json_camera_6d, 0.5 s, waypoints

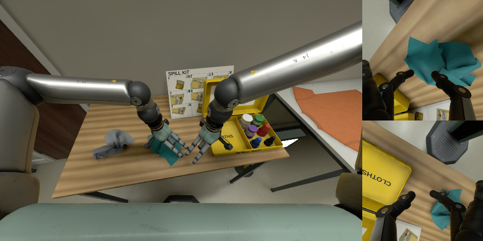R 117 111 563, -1 61 79, -75 52 -41, 29, tips 0 -24 145, 23 103 129, 0 23 146, -23 101 130. L -68 110 604, 20 61 77, -80 -35 48, 35, tips 0 27 145, 23 -103 129, 0 -26 146, -23 -102 130. Base. Head 0 52. Camera 643, 0 -61 -79
{"right": {"position": [0.117, 0.111, 0.563], "rotation": [0.665, 0.598, -0.448, -0.747, 0.521, -0.413], "gripper": 0.029, "thumb": [0.000, -0.024, 0.145], "index": [0.023, 0.103, 0.129], "middle": [0.000, 0.023, 0.146], "ring": [-0.023, 0.101, 0.130]}, "left": {"position": [-0.068, 0.110, 0.604], "rotation": [-0.566, 0.711, -0.417, -0.800, -0.353, 0.484], "gripper": 0.035, "thumb": [0.000, 0.027, 0.145], "index": [0.023, -0.103, 0.129], "middle": [0.000, -0.026, 0.146], "ring": [-0.023, -0.102, 0.130]}, "base": [0.000, 0.000, 0.000], "head": [0.002, 0.906]}

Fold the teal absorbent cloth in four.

{"right": {"position": [0.117, 0.111, 0.563], "rotation": [0.665, 0.598, -0.447, -0.747, 0.521, -0.413], "gripper": 0.030, "thumb": [0.000, -0.025, 0.145], "index": [0.023, 0.103, 0.129], "middle": [0.000, 0.023, 0.147], "ring": [-0.023, 0.103, 0.129]}, "left": {"position": [-0.078, 0.135, 0.601], "rotation": [0.020, 0.800, -0.599, -0.968, 0.164, 0.187], "gripper": 0.036, "thumb": [0.000, 0.028, 0.145], "index": [0.023, -0.103, 0.129], "middle": [0.000, -0.026, 0.146], "ring": [-0.023, -0.103, 0.129]}, "base": [0.000, 0.000, 0.000], "head": [0.002, 0.906]}
